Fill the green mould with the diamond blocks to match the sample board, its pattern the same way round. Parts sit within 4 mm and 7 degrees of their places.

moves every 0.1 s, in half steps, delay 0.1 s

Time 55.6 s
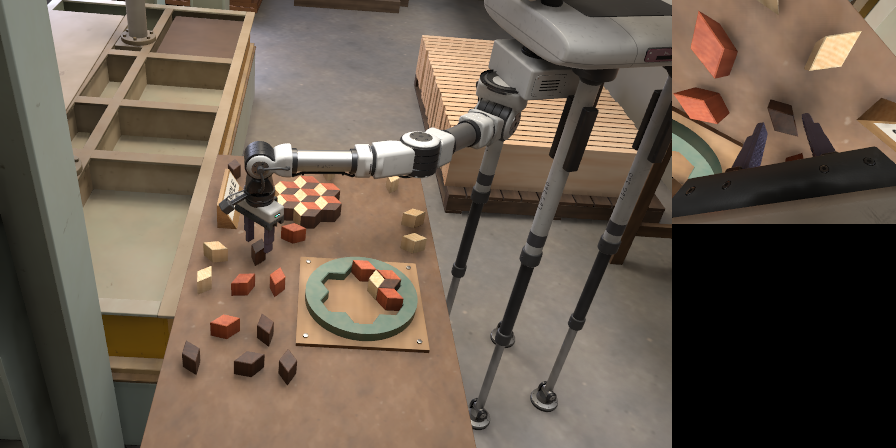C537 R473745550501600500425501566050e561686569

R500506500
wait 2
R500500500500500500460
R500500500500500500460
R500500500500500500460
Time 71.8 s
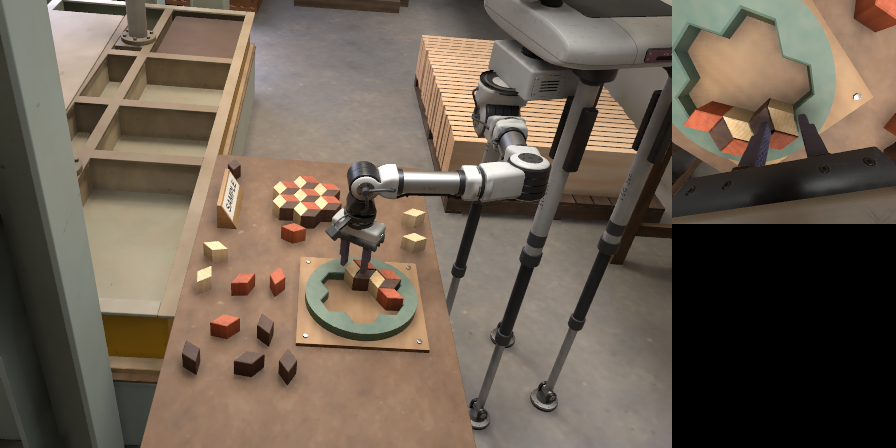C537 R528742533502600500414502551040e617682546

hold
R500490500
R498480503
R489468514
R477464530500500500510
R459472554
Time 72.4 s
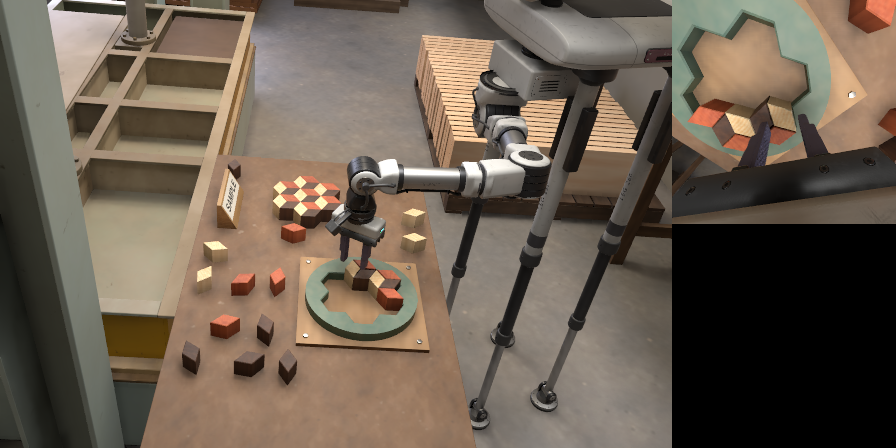C537 R528739534502600500414502551040e616680546

R445488571e451500505
R437498585500498500500
R433502590
R431500593
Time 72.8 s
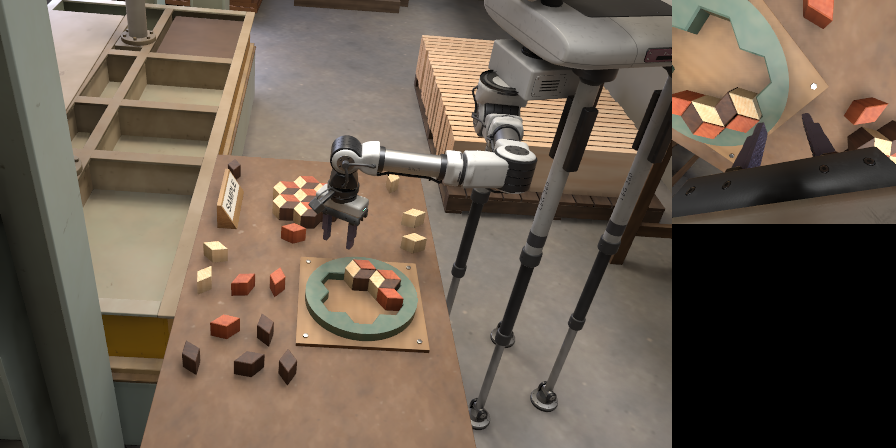C537 R517735547502600500414502550050e607679548

R429500592
R431500590
R431500590
R432500592502498501500
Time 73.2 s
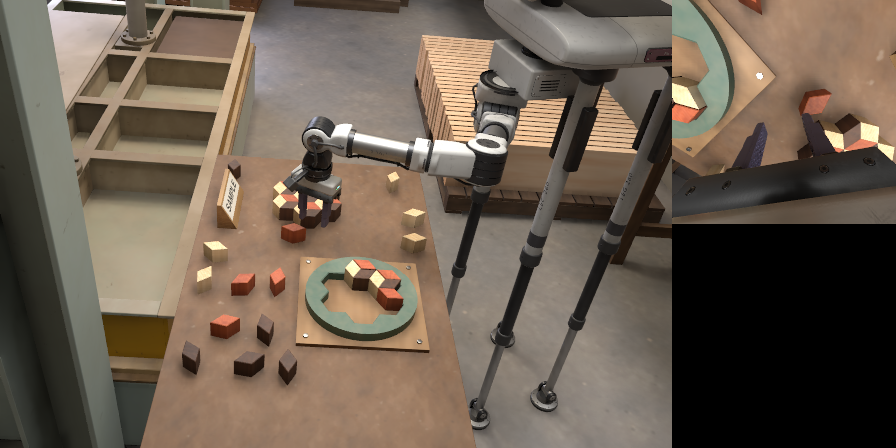C537 R503735567502600500413502550050e591678552

R432500592
R432500592
R431500593
R432500592
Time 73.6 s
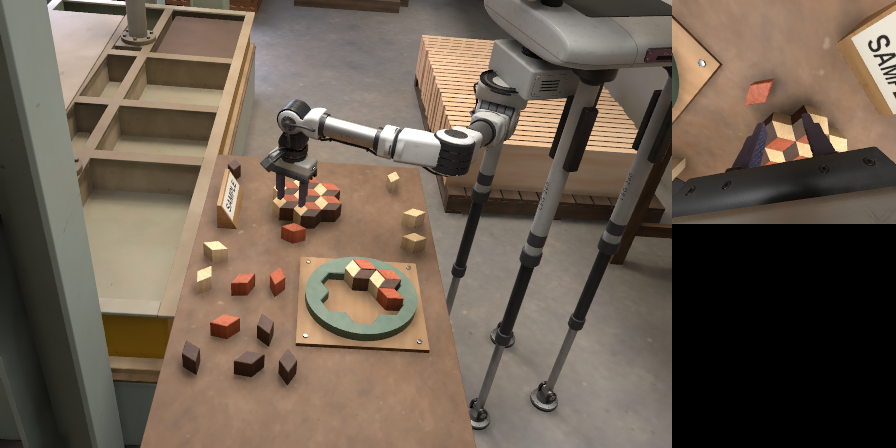C537 R489735586502600500413501549050e574677560

R431500590499498502500
R431500590
R432500592
R432500592
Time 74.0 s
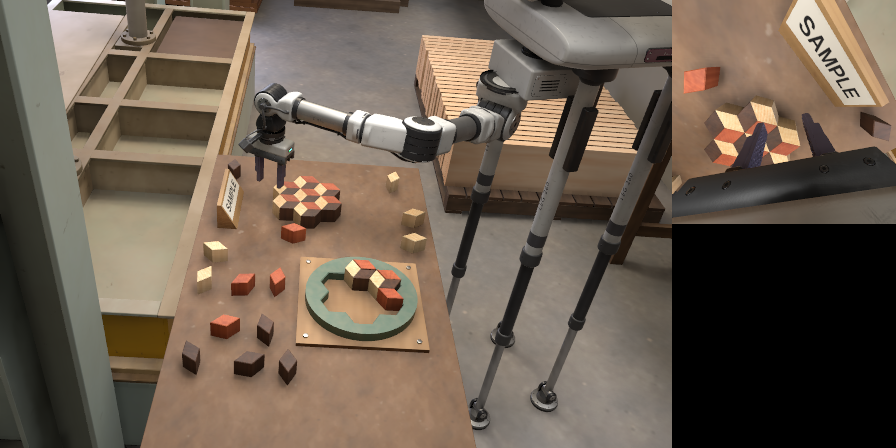C537 R474735605501600500412501548050e558678573

R432500592502498501500
R432502592
R435506588
R442516579
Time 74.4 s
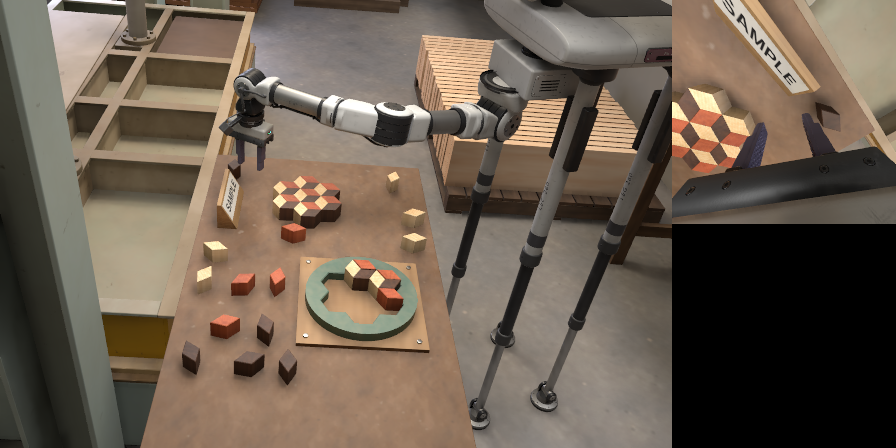C537 R460735624502600500412501547050e544679592

R453524565
R468524541
R483518519
R494510505
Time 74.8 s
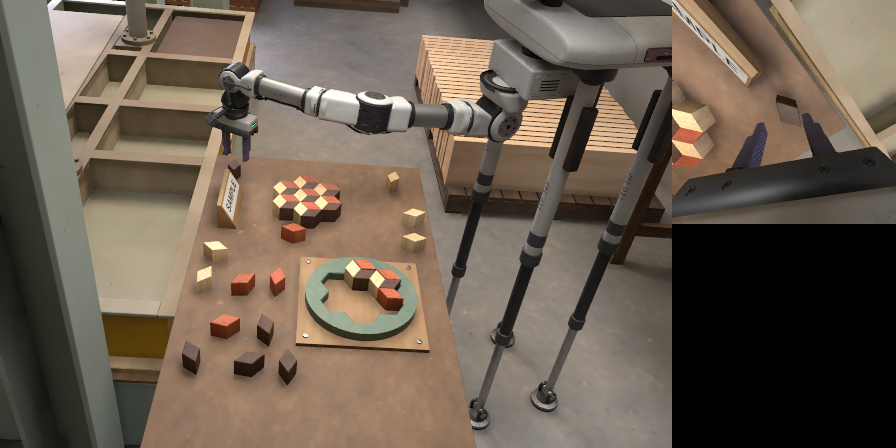C537 R450739638501600500412501548050e535682610

hold
hold
hold
hold
R498508499
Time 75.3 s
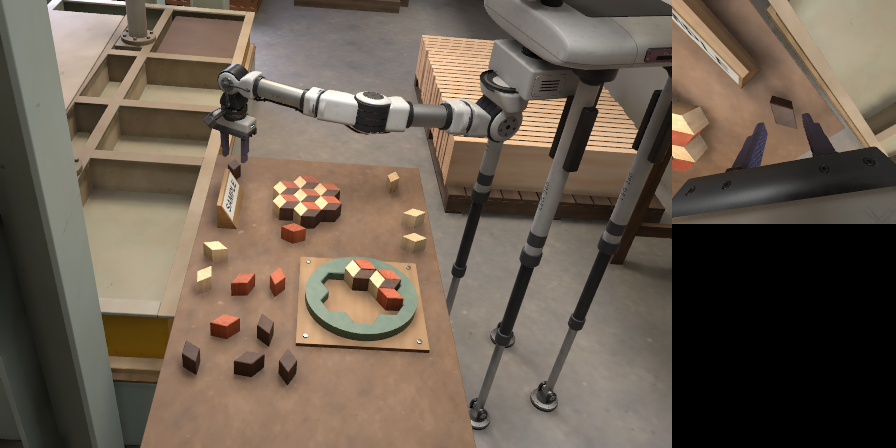C537 R450740639501600500412501547050e535683611

R498518499
R498526499
R498528499
R500522500
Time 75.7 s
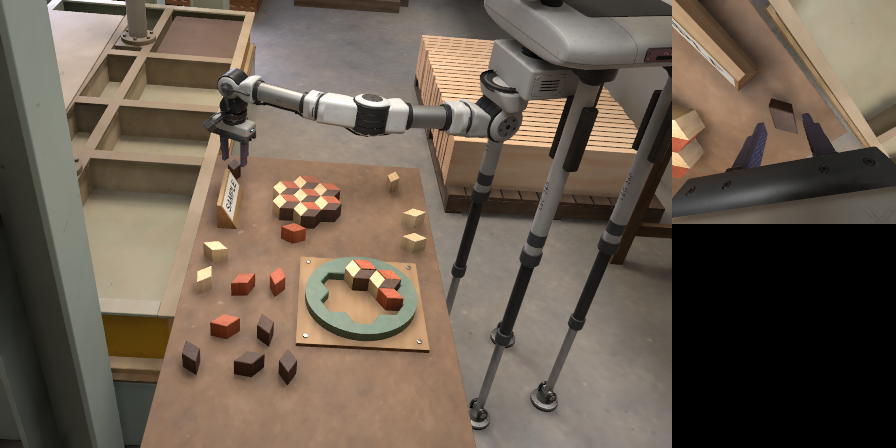C537 R449744638501600500412501548050e535685611

R500514500
hold
hold
R500500500500500500460
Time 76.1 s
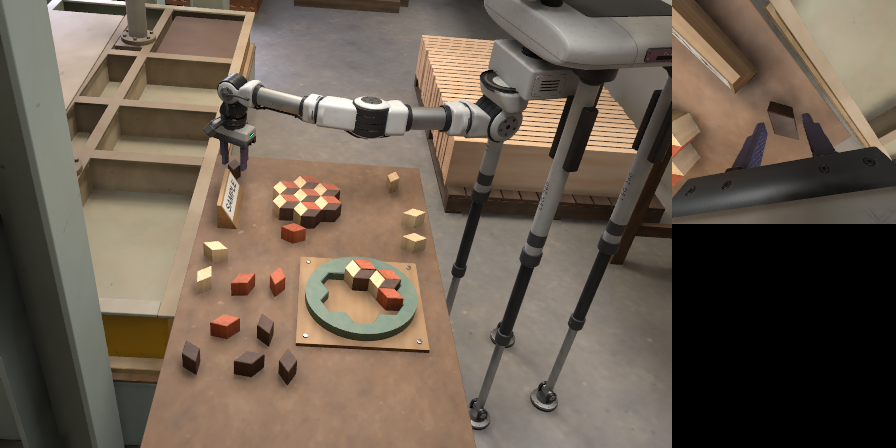C537 R449747638501600500412501548050e535686611

R500500500500500500460
R500500500500500500460
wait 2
R500500500500500500464
hold
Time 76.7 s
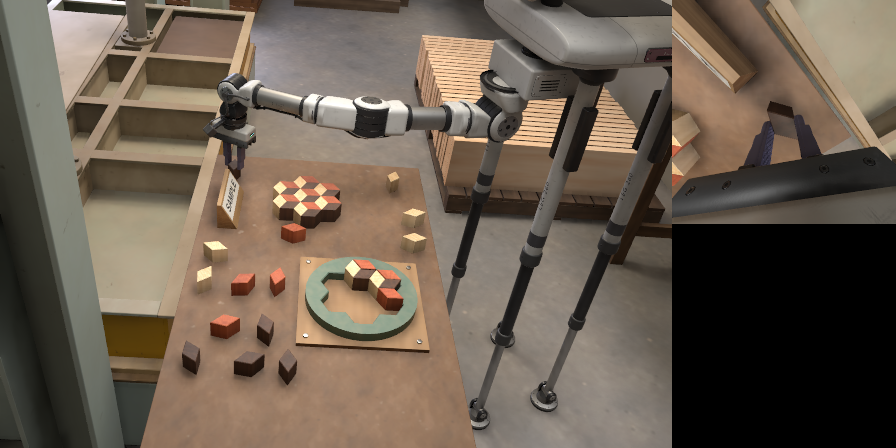C537 R449747638501600500412501548030e535686611

hold
R500498500
R500486500
R501468498
R507440490500504500500
R517422481500508500500
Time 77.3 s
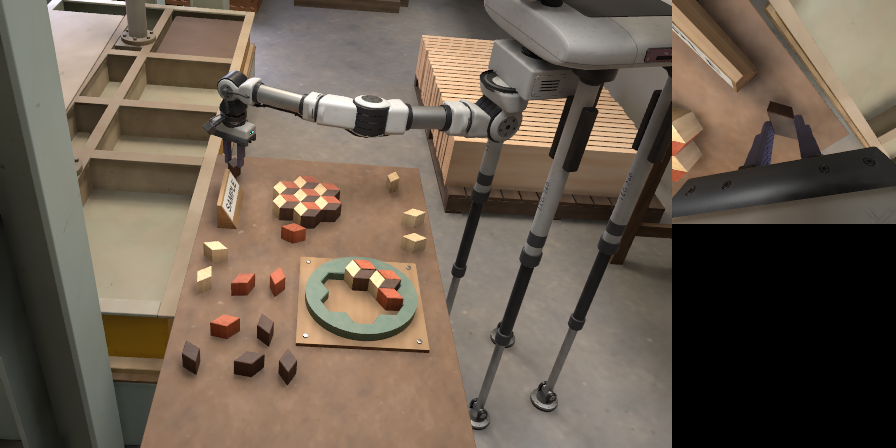C537 R449744638501600500412501548030e535685611

R530420460500512500500
R542434442500514500500
R554462426500518500500
R562486416500520500500e554494400
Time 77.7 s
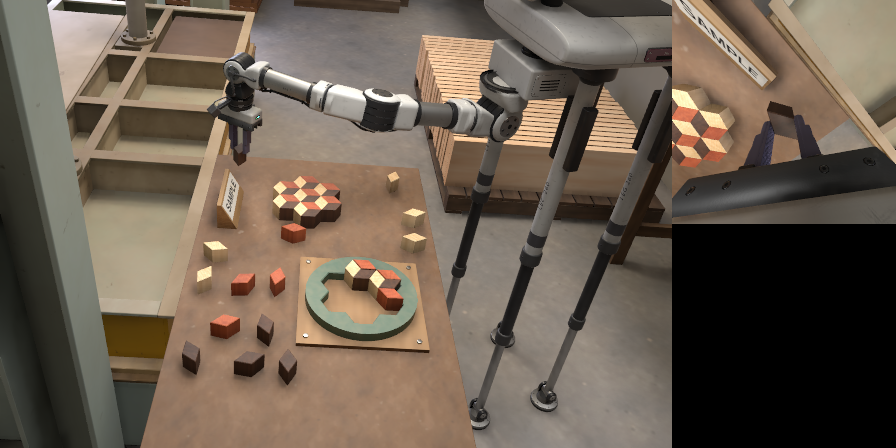C537 R455728631500600500416500554030e540676601

R565500412501520498500
R565500412501520498500
R565500412500520497500
R565500412498520499500
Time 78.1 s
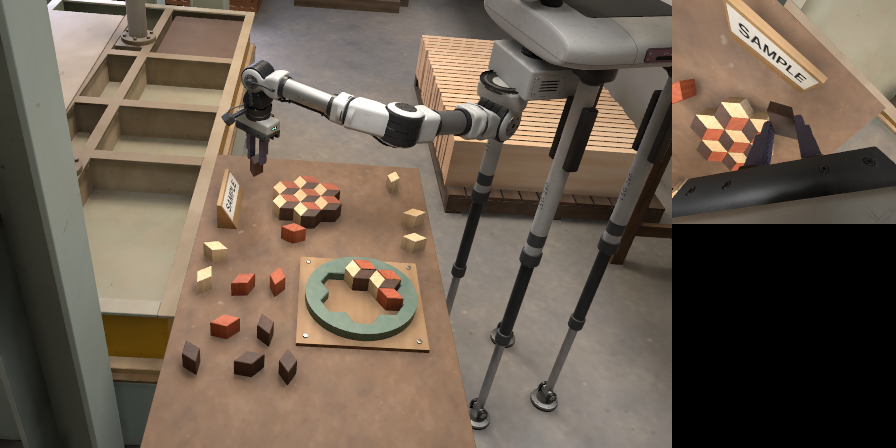C537 R468727613500600500425500566030e552675581

R565502412500520500500
R564500410501520498500
R564500410501520498500
R565500412500520500500
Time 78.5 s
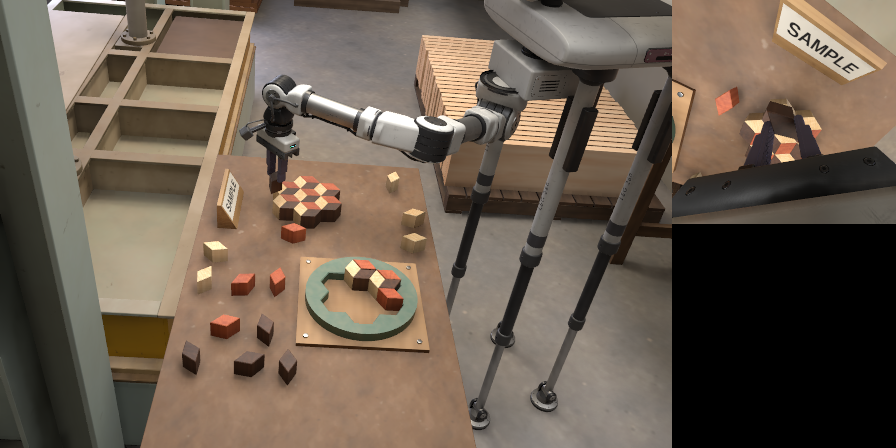C537 R482727594500600500435500576030e567675566

R565502412500520500500
R565500412500520497500
R565500412500520497500
R565500412500520500500
